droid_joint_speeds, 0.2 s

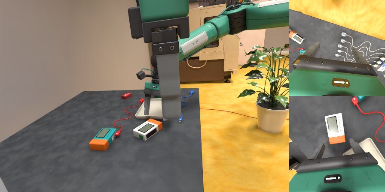R joints 90 39 -107 76 -78 55 -23, 736 -235 54, 19 28 -94, 83 -56 0, 85. L joints 101 28 -88 82 99 -98 55, 657 129 279, 0 0 -100, 0 100 0, 110. Torso joints 582. Camera 649 375 367, 18 -92 -35, -98 -15 -12

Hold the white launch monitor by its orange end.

[-0.16, -0.11, 0.00, -0.16, -0.02, -0.11, -0.06, 0.23, 0.00, 0.00, 0.00, 0.01, 0.00, 0.00, 0.01, 0.00, 0.000]
